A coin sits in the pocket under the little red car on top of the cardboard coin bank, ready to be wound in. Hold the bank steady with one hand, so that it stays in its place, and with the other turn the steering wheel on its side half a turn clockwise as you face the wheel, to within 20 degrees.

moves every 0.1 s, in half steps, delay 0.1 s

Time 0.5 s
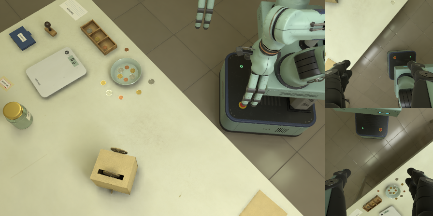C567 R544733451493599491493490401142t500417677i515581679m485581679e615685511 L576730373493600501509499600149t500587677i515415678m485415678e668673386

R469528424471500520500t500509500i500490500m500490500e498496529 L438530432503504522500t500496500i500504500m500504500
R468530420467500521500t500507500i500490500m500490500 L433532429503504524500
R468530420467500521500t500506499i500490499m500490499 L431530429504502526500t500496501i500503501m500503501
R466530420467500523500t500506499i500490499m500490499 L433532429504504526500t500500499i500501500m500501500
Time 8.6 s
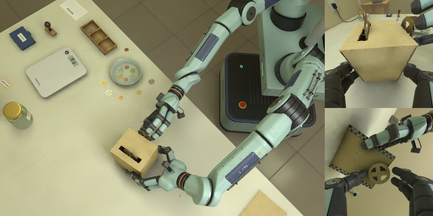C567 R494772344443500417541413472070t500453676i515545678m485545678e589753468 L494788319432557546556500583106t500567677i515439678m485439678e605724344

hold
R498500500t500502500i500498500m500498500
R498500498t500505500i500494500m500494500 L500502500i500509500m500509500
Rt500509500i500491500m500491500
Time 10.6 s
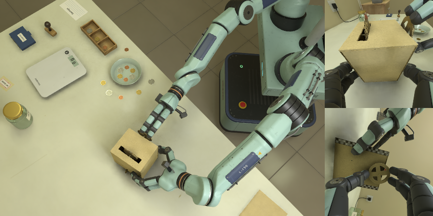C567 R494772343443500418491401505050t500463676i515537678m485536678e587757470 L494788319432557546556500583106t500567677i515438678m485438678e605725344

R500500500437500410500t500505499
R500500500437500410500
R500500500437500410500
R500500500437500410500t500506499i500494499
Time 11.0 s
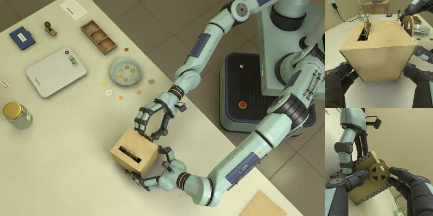C567 R494772343443500418434441546051t500463676i515537678m485536678e584763473 L494788319432557546556500583106t500567677i515438678m485438678e605725344

R500500500437500410500
R500500500437500410500
R500500500437500410500
R500500500439500410500
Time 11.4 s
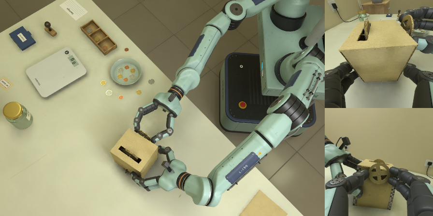C567 R494772343443500418418510556051t500463676i515537678m485536678e583769474 L494788319432557546556500583106t500567677i515438678m485438678e605725344

R500500500441500415500
R500502500447500425500
R500500500459500439500t500505499i500495499m500497500
R500500498469500454500
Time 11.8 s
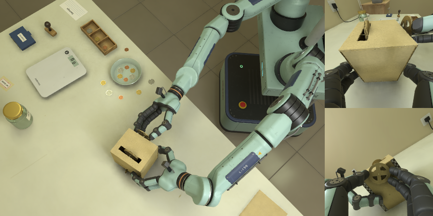C567 R494772344444500417448578535050t500463676i515537678m485535678e583772475 L494788319432557546556500583106t500567677i515438678m485438678e605725344

R500500498480502471500
R500502500490502483500
R500500500
R500500498500500500500
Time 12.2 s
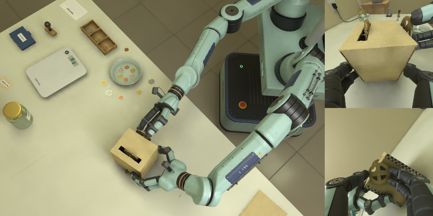C567 R494772344443500418462589527050t500463676i515536678m485535678e583773475 L494788319432557546556500583106t500567677i515438678m485438678e605725344

hold
Ri500496499
R500500500t500504499i500497499m500498499
Rt500501500i500499500m500499500
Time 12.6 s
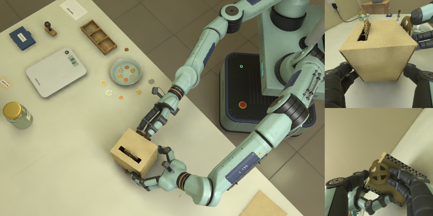C567 R494772344443500418462588527050t500463676i515536678m485535678e583773475 L494788319432557546556500583106t500567677i515438678m485438678e605725344

R503500504t500499500i500501500m500501500
R510500513
R516500524t500499500i500501500m500501500
R522500537t500497500i500503500m500504500
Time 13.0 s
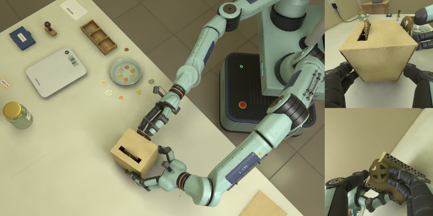C567 R497772347443500418462588527053t500462676i515537678m485536678e580774481 L494788319432557546556500583106t500567677i515438678m485438678e605725344

R531500544t500493500i500506500m500507500
R533500550t500490500i500509500m500510500
R536500553t500490500i500510500m500510500
R536500551
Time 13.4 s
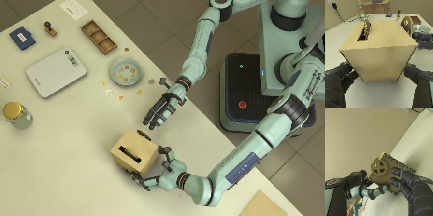C567 R503772357443500418462588527070t500453676i515545678m485545678e573778497 L494788319432557546556500583106t500567677i515438678m485438678e605725344

R526500539
R515500522
hold
R500500502
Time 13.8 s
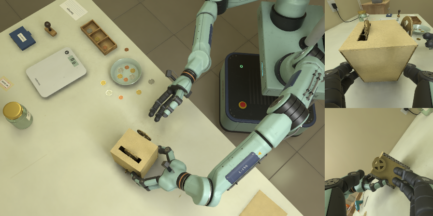C567 R507772362443500418461588527076t500450676i515549678m485548678e571779505 L494788319432557546556500583106t500567677i515438678m485438678e605725344

R500500500
hold
L500500500
L498492500500496500500
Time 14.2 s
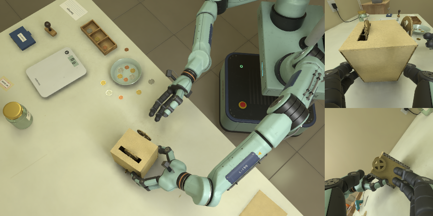C567 R507772362443500418461588527076t500450676i515549678m485548678e571779505 L494788319432557546556500583106t500567677i515438678m485438678e605725344

L493486497500492500500
L482480486500486500500
L468484476500480500500
L461490469500476500500
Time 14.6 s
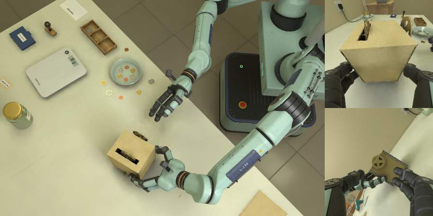C567 R507772362443500418461588527076t500450676i515549678m485548678e571779505 L489785315427557538546500589106t500567677i515438678m485438678e605723346

L459494467500476500500
L459498467500478500500
L462504471498478502500
L471510478500482502500
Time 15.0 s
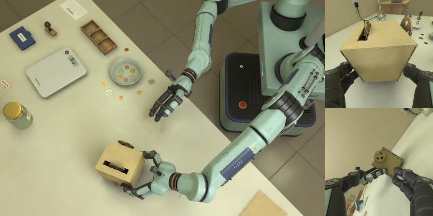C567 R507772362443500418461588527076t500450676i515549678m485548678e571779505 L481785309423558527533500595106t500567677i515438678m485438678e601726347

L482512484500486500500
L491514491500490500500
L498510500498494500500
L500504502
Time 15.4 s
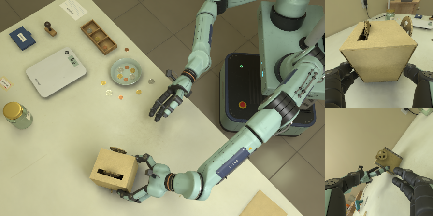C567 R507772362443500418461588527076t500450676i515549678m485548678e571779505 L479788307421558521525500597106t500567677i515438678m485438678e600726348

L500500500500498502500
hold
hold
hold
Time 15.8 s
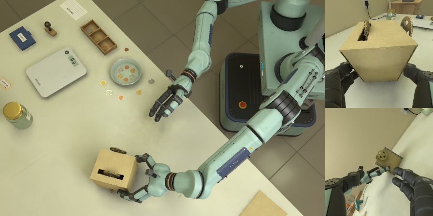C567 R507772362443500418461588527076t500450676i515549678m485548678e571779505 L479788307420557520525500597106t500567677i515438678m485438678e600726348

Lt500490500i500508500m500508500
L500498502t500496500i500504500m500504500
L500496502t500501500i500499500m500499500
hold
L500496500i500499500m500499500
L504496499t500501500i500499500m500499500
L516488496t500502500i500498500m500498500
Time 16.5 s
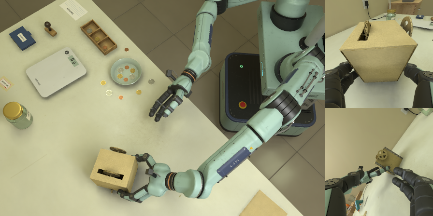C567 R507772362443500418461588527076t500450676i515549678m485548678e571779505 L479788307420557520525500597109t500569677i515437678m485437678e600725348

L529478492t500505500i500494500m500494500
L551462487t500507500i500491500m500491500
L566452484t500509500i500489500m500489500
L570448484t500508500i500488500m500488500
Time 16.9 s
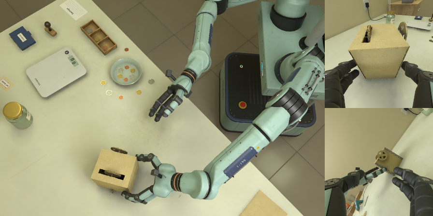C567 R507772362443500418461588527076t500450676i515549678m485548678e571780505 L487782304420557520524500597122t500574677i515430678m485430678e608716347

L563454485t500507500i500491500m500491500
L545470490
L527482494
L510492497i500499500
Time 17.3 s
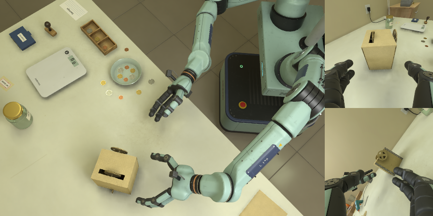C567 R507772362443500418461588527076t500450676i515549678m485548678e571780505 L499773302420557520524500597140t500582677i515420678m485419678e615709348

L502498500
hold
hold
hold
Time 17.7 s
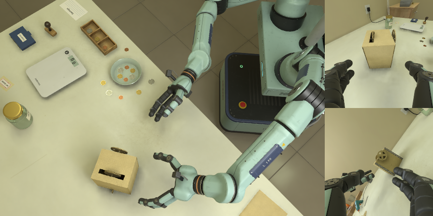C567 R507772362443500418461588527076t500450676i515549678m485548678e571779505 L499773301420557520525500597141t500583677i515419678m485419678e615709348

hold
hold
hold
hold
